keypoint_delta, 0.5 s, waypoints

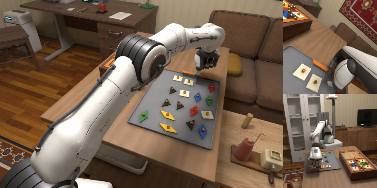R 309 544 839, 0 100 0, 40 0 92, 0, tips 24 52 154, 26 79 157, 9 62 100, -14 57 89, -31 57 80. Base. Camera 578, 2 63 77, 100 -3 0

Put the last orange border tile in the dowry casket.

R449463501496500502505500497t500502499i500498499m500500500r499500499l500500500 B500500500
